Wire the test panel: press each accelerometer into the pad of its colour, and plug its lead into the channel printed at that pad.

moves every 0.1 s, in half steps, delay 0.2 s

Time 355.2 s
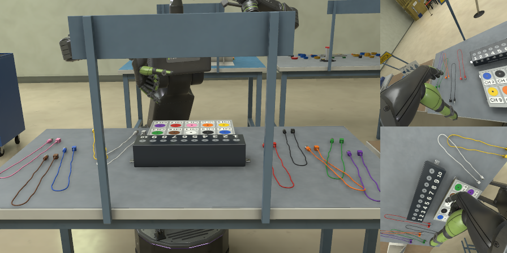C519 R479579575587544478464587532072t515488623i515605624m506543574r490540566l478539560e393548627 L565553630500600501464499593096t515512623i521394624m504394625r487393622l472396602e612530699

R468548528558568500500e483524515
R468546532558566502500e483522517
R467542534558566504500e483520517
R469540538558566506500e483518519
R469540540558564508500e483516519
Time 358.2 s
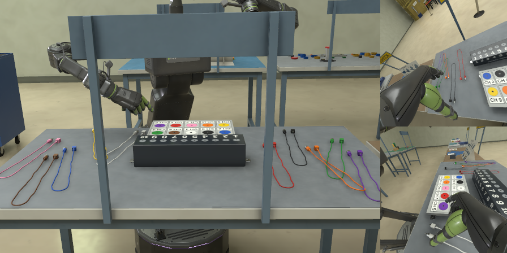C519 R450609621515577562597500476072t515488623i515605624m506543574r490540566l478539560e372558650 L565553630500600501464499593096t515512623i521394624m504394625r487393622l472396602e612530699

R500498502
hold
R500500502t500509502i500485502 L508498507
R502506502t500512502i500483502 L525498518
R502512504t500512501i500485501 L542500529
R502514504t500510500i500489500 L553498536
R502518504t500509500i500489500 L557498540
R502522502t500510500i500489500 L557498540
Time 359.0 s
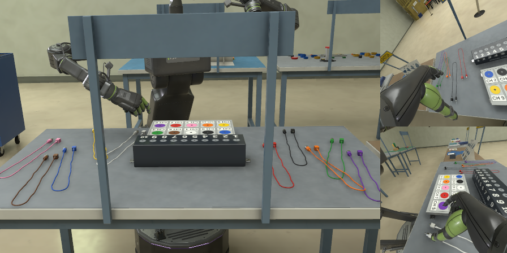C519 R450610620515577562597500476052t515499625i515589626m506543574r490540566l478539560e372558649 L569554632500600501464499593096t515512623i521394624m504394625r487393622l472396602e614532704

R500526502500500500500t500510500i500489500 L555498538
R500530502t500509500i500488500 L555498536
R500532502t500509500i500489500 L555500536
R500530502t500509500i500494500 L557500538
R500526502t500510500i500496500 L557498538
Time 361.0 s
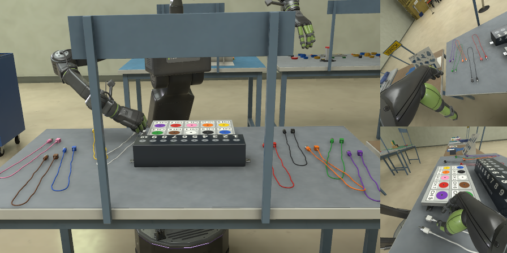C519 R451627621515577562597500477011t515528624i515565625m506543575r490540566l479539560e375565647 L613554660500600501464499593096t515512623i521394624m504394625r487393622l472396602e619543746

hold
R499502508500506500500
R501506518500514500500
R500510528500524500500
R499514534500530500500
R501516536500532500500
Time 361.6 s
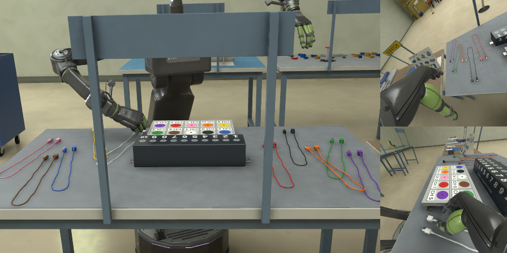C519 R451627622517577562596500474011t515528624i515565625m506543575r490540566l479539560e374563649 L612553660500600501464499593096t515512623i521394624m504394625r487393622l472396602e619543746

R503516534500530500500
R504520528500522500500
R503522518500512500500
R501522510500506500500
R502518506
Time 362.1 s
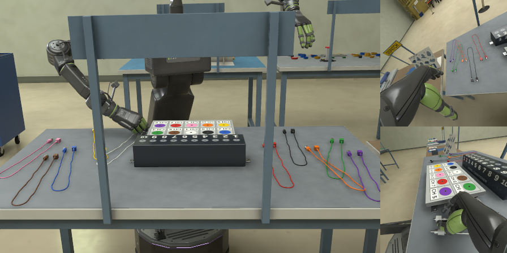C519 R452632630532577556586501449011t515528624i515565625m506543575r490540566l479539560e368556656 L612553660500600501464499593096t515512623i521394624m504394625r487393622l472396602e619543746

R502510502
R500504502
hold
hold
R500502502t499505500i500497500
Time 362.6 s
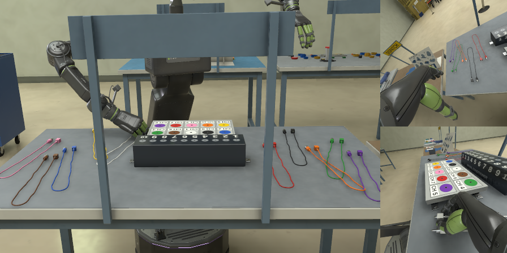C519 R452636632534577554584501446011t516528624i516565625m506543575r490540566l479539560e368557656 L612553660500600501464499593096t515512623i521394624m504394625r487393622l472396602e619543746

R500498502
hold
Rt499506500i500496501
Rt499505500
Rt499506500i500495500
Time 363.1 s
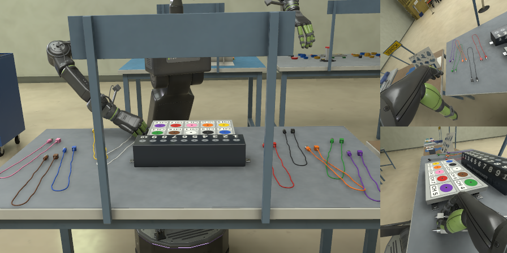C519 R452636632534577554584501446006t516532625i516562625m506543574r490540566l479539560e368557656 L612553660500600501464499593096t515512623i521394624m504394625r487393622l472396602e619543746

Rt500506498i501494498
Rt500515494i502485494m500500497r500500498l500500498
Rt502524490i504478490r500500497
Rt501520492i503483493m500500497l501500497
Rt500512496i501491497m500500497r500500497l501501497
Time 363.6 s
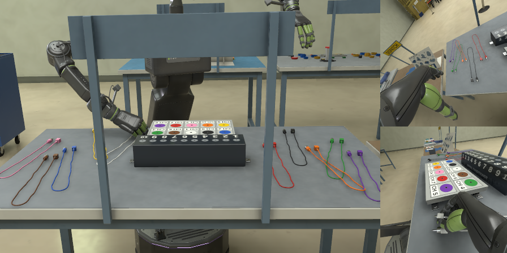C519 R452636632534577554584501446002t516533625i516559625m506543573r490540565l479539559e368557656 L612553660500600501464499593096t515512623i521394624m504394625r487393622l472396602e619543746

Rm500500497r500500497
Ri502490497m500500497r500500497l501500498
Rm500500497r500500497l500500498
hold
R500496502m500500497r500501497l500500498
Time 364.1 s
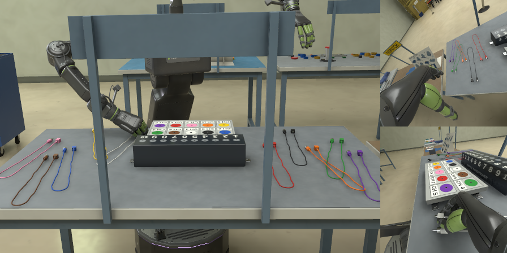C519 R452636632534577554584501446002t516534624i516559625m506544569r490540561l479540555e368557656 L612553660500600501464499593096t515512623i521394624m504394625r487393622l472396602e619543746

R500476502
R500452500m500500497l500501498
R502436500496498498500
R504430498490494497500m500501498r499501499
R512426495478484494500
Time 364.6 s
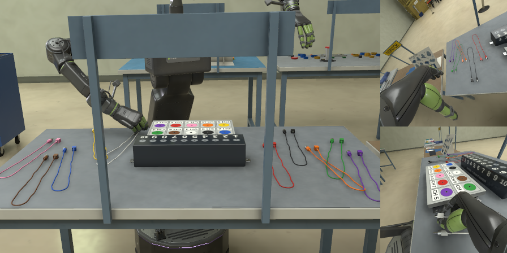C519 R452629632534577554584500446002t516534624i516560626m506544565r490541557l479540552e368554657 L612553660500600501464499593096t515512623i521394624m504394625r487393622l472396602e619543746

R523428492467472489500
R527428488459468487500t501511497m500501499r500501499l500501499
R529426486457466487500
R531428484457466487500
R533436482457466487500
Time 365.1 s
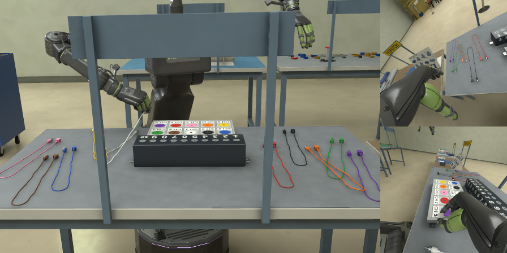C519 R457612629531586541592484464003t516534624i516560626m506545563r490542556l478541551e366547660 L612553660500600501464499593096t515512623i521394624m504394625r487393622l472396602e619543746

R538446481457466487500t501514495i502487495r500501500
R542454479457468487500t501512496i501488496
R546464475457468487500
R550472472455466487500t501515495i502486495
R555482468455466487500t501514496i502487496
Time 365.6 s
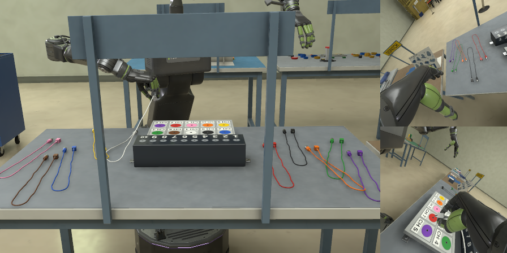C519 R467596623533593513594466505003t516534624i516559625m506546563r490543556l478542551e368552655 L612553660500600501464499593096t515512623i521394624m504394625r487393622l472396602e619543746

R559490464457468487500t501512496i502488496
R561496464457468487500t501515495i502486495
R563500463455468489500t500511497i502489496
R563502463455468489500
R561502462455466487500
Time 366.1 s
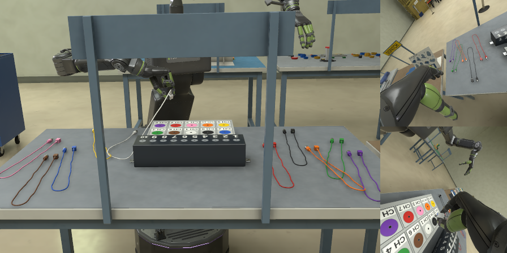C519 R483592613544589487581467548003t516534624i516559625m506546563r490543556l478542551e379565641 L612553660500600501464499593096t515512623i521394624m504394625r487393622l472396602e619543746

R553512468457466487500
R542528473457468487500
R527546484459470489500
R513556491463472489500
R504552496475482492500
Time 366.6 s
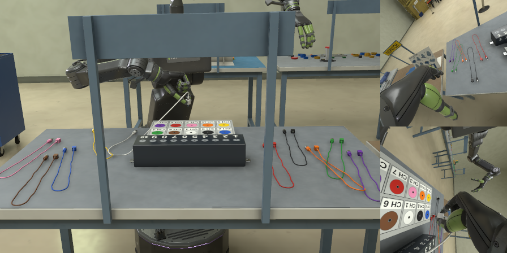C519 R500596601562572468556488582003t516534625i516559625m506546563r490543556l478542551e395575631 L613553660500600501464499593096t515512623i521394624m504394625r487393622l472396602e619543747

R500542500488492495500
R498522502
R498506502
hold
R500498502500500502500
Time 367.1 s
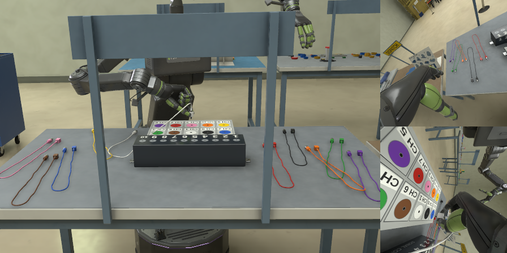C519 R501607600569563465545499589003t516534625i516559625m506546563r490543556l478542551e397581633 L613553660500600501464499593096t515512623i521394624m504394625r487393622l472396602e619543747

hold
R498498502
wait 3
R496498500
hold
hold
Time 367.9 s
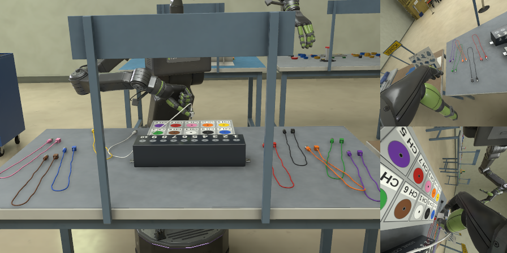C519 R502607601568564465545500589003t516534625i516559625m506546563r490543556l478542551e397581633 L613553660500600501464499593096t515512623i521394624m504394625r487393622l472396602e619543747

hold
R498512502496500500500
R498528500494500500500
R496540500496500502500
R498544500496500502500
R498536502
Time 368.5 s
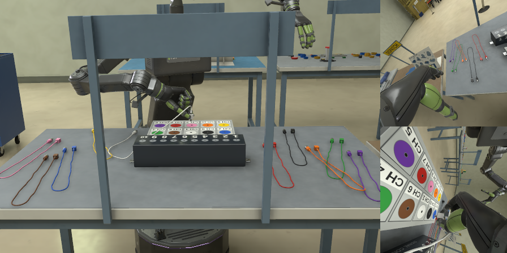C519 R501610600568563464545502589003t516534625i516559625m506546563r490543556l478542551e397582633 L613553660500600501464499593096t515512623i521394624m504394625r487393622l472396602e619543747

R498526502
R498516502
R498512502
R498510502
R498510502
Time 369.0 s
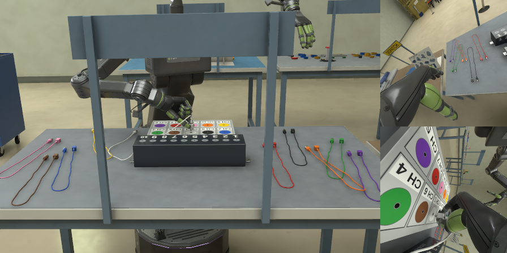C519 R501619600568563463545504589003t516534625i516559625m506546563r490543556l478542551e397585635 L613553660500600501464499593096t515512623i521394624m504394625r487393622l472396602e619543747

hold
Rt502513496i502488496
Rt502515495i502486495
R498500498t502517494i503483494
Rt500511497i502489497
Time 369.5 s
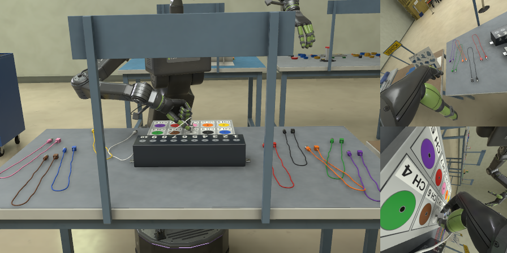C519 R501621600568563463545504589003t516534624i516560625m506546563r490543556l478542551e397586635 L613553660500600501464499593096t515512623i521394624m504394625r487393622l472396602e619543747

R498500500
R498504500
R498508500
R498508500
R498510500t499513495i502486495
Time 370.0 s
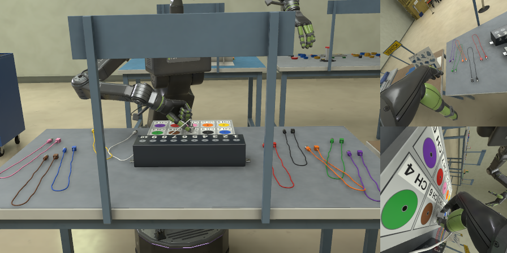C519 R501622600568563463545504589003t517535625i516560626m506546563r490543556l478542551e398586635 L613553660500600501464499593096t515512623i521394624m504394625r487393622l472396602e619543747

R498512500t500515495i502484494
R498514500t501517494i503481493
R498516500t503519493i504479492
R498518500t504521492i505476490
R498522500t504522491
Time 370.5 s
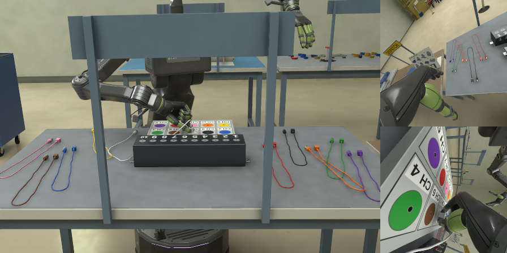C519 R501623600568563462545504589002t515536624i515560626m506546563r490543556l478542551e398587636 L612553660500600501464499593096t515512623i521394624m504394625r487393622l472396602e619543746

R498526498
R498530498
R500500498500500500500
R500500500502500502500
hold
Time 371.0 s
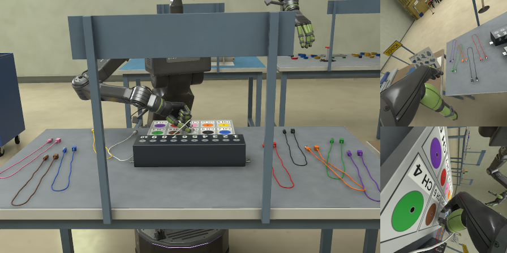C519 R501624600569562462546504589001t514536624i515560626m506546563r490543556l478542551e398588636 L612553661500600501464499593096t515512623i521394624m504394625r487393622l472396602e619543746

hold
Rt502522491
hold
Rt502521491i504477490
R500500502500500502500t501510496i502489496
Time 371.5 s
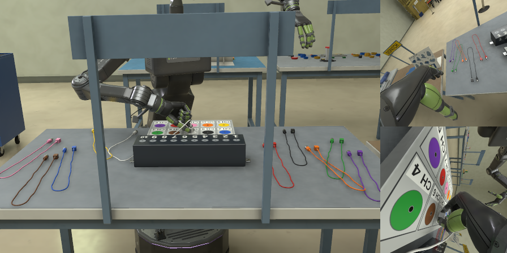C519 R501623600569562463545503589001t515536624i515560626m506546563r490543556l478542551e398587636 L612553660500600501464499593096t515512623i521394624m504394625r487393622l472396602e619543746

R500500504t500499500i499500500
R496506504t498498500i494503500
R498498502t499497500i497505500
R498490502t500494500i498507500m500499503r500498502l500499502
R498482502502498500500t500494500r500497504l500499503
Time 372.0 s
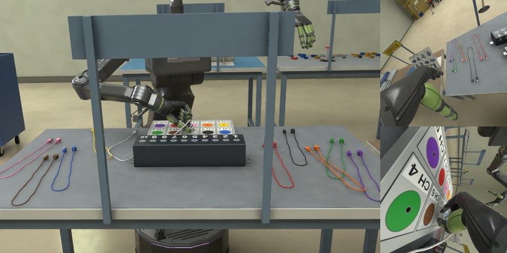C519 R501623600568563463546503589005t515533624i517561626m506546563r490543556l478542551e398587636 L613553660500600501464499593096t515512623i521394624m504394625r487393622l472396602e619543746

R500474502504500498500t500496500i499502500m500499507r500498506l501498506
R500472500506500498500m500500503l500499504
R498480500m500498505r500500503l500500503
Rm500499504r500500502l500500502
Rm500499504r500500502
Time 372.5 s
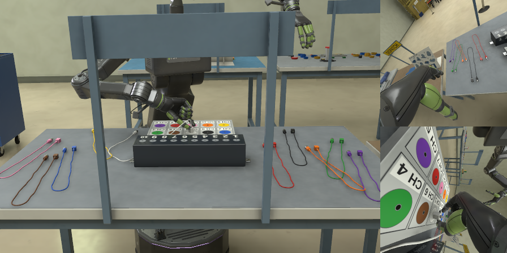C519 R501619600569564465545501589013t515527624i515567626m506544568r490540562l478540556e398585635 L613553660500600501464499593096t515512623i521394624m504394625r487393622l472396602e619543747

R498498502r500500502
Ri500497499m500501503r500500503l501499502
Rt500504500i501493499
R498500502i501494500
Rt500504500
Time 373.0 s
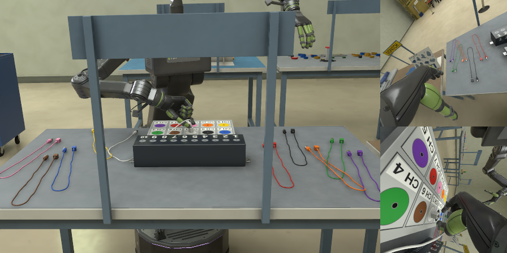C519 R501618600569564465545500589012t515527624i515567626m506543573r490540565l478540558e398585634 L613553660500600501464499593096t515512623i521394624m504394625r487393622l472396602e619543747

R498502500t500503500i500496500
Rt500503500i500495500
R498502502t500503500i501495500
Rt500504500i501495500
R498502502t500504500i501495500
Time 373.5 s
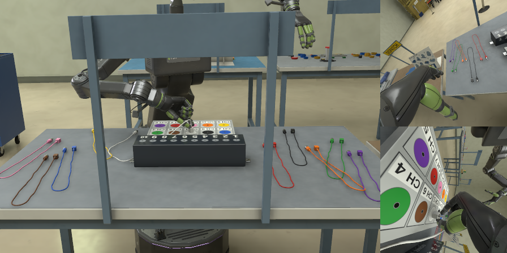C519 R501618600569564465545500589004t515532624i516559625m506544574r490540566l479539560e398585634 L613553660500600501464499593096t515512623i521394624m504394625r487393622l472396602e619543747

R498506500t500504500i500500499
R498510500t500504500i500500499
R498512498t500505498i501491497m500500499r500500499
R496516498t502512495i503482494m500500497r500500497l500500498
R496520500t504519492i505474490l501500497
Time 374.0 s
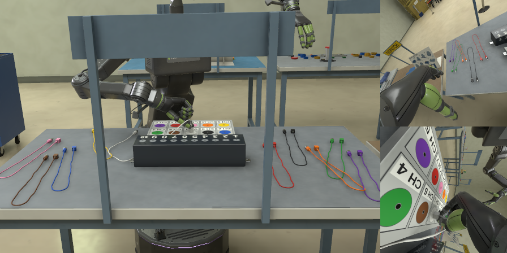C519 R501619600569563465545500589000t515537624i516557626m506544574r490540566l479539560e398586635 L613553660500600501464499593096t515512623i521394624m504394625r487393622l472396602e619543747

R496524498t504520492i505475489m500500497r500500497
R496524496t504520492m500500497r500500497l501501497
Rm500500497r500500497
Rm500500497r500500497l500500498
Rm500500497r500500497l500500498
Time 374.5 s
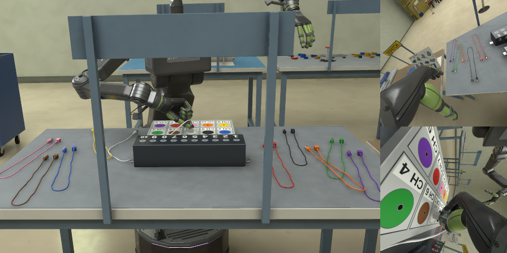C519 R501620600570563465545500589000t514538623i516555626m506544571r490540563l479539557e398586635 L613553661500600501464499593096t515512623i521394624m504394625r487393622l472396602e619543746

Rt504519493i505477490
R494516496t502509497i502489496m500500499r500500499
R494504496t500499500i500501500m500500502r500500502l500500501
R496498496t500497500i500502500r500500502
Rt500495500i500503499
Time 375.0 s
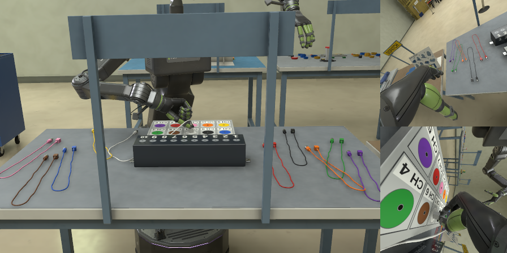C519 R501620600570563465545500589000t513538623i516555626m506544567r490540559l479540553e398586635 L612553661500600501464499593096t515512623i521394624m504394625r487393622l472396602e619543746

R490492501t500491500i499509499m500500502r500500502l500500502
R477482510t501494501i499509499m500500502l501499502
R462464519t501496501m500500502r500500502l501499503
R452450524i500502500m500500502r500500502
R452442524t501499500i500499500m500500502r500500502l500500502
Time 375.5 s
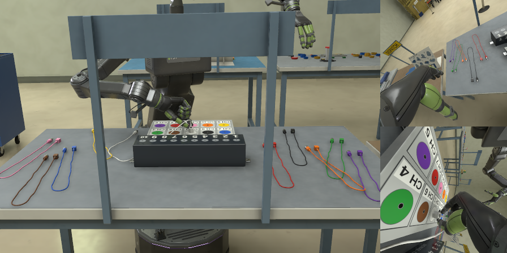C519 R499618600569564465545500589008t514531624i515564625m507544570r491540562l479539556e396585635 L613553660500600501464499593096t515512623i521394624m504394625r487393622l472396602e619543746

R458440521i500498500m500500502r500500502
R471448516m500500502l500500501
R481462509r499500502l500500501
R490478505
hold
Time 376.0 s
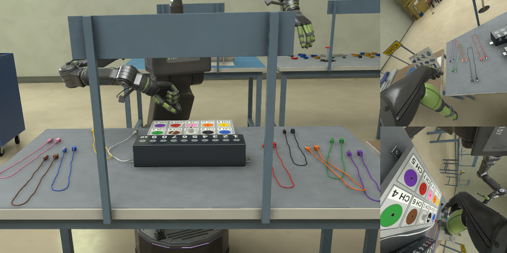C519 R489605605569564465545500589011t515529624i515566625m507544573r491540565l479539558e385575640 L612553660500600501464499593096t515512623i521394624m504394625r487393622l472396602e619543747

R498496502
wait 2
Rt500498501i500502501
Rt500489502i499513502
Rt500475502i499527501
Rt500466499i500534498
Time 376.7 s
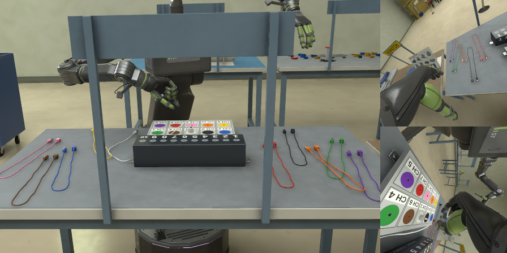C519 R487601606569564465545500589011t515528624i515566625m507544574r490540566l479539559e384574640 L612553660500600501464499593096t515512623i521394624m504394625r487393622l472396602e619543746

Rt501470497i501527497
Ri501515497
Rt500492498
hold
Rt499500500i500499500
